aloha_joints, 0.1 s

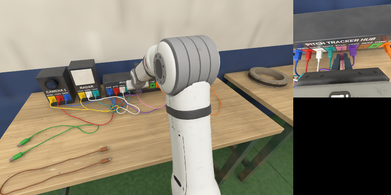R joints -6 20 106 -9 15 12, 690 58 58, 63 3 -77, 4 -100 0, 12. Torso joints 335. Base. Head -12 38. Camera 8 133 530, 77 -16 -61, -20 -98 0
[-0.107, 0.343, 1.858, -0.159, 0.260, 0.204, 0.11, 0.335, 0.000, 0.000, 0.000, -0.202, 0.659]

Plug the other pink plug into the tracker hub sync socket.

[-0.105, 0.357, 1.840, -0.153, 0.263, 0.196, 0.00, 0.335, 0.000, 0.000, 0.000, -0.201, 0.659]
